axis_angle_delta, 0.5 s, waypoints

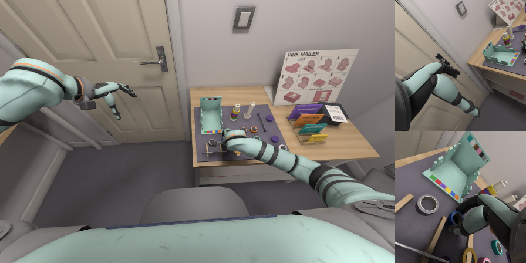R 415 -170 824, 0 0 -100, 98 -18 0, 35, tips 13 16 105, 20 63 106, 6 64 106. L 424 220 1098, 3 -19 -98, -93 36 -10, 81, tips 13 10 103, 18 -89 104, 3 -90 105. Base. Camera 93 -4 1433, 53 -4 -84, -6 -100 0

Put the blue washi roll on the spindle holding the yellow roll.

right position: 0.1 -0.2 0.7; gripper: 1.7; thumb: 0.1 1.1 -0.2; index: -0.1 -0.6 -0.1; middle: -0.1 -0.6 -0.2
left position: 0.0 0.0 0.0
base: 0.0 0.0 0.0
